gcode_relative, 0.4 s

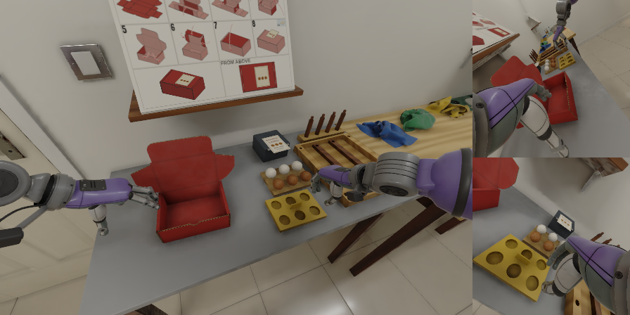R 417 -359 78, 0 0 -100, 100 8 0, 33, tips 15 23 124, 24 70 125, 6 71 125, -10 40 66. L 447 162 138, 2 -7 -100, -34 94 -8, 96, tips 15 12 123, 24 -106 124, 6 -106 125, -10 -40 67. Base. Head -15 42. Camera 163 -22 530, 72 -19 -67, -26 -97 0

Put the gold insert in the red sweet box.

T1 G91 G1 X11.2 Y44.5 Z-0.3 A0.1 B0.0 C-1.1 S33.6
